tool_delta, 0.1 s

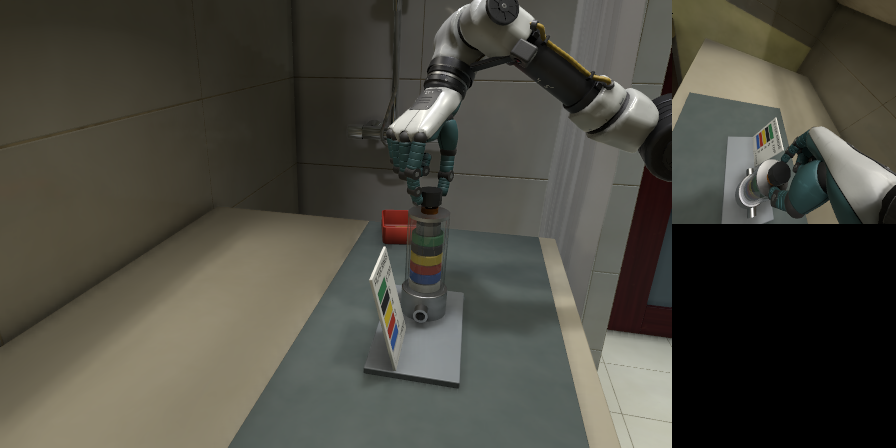R 128 205 643, 8 99 -8, -76 1 -65, 23, tips 15 20 124, 15 73 126, 6 44 74, -10 40 66, -22 39 59. Base. Camera 410, 0 37 93, 100 1 0

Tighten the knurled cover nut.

R500501499504501465500t500500500i500499500m500500500r500500501l500501500 B500500500
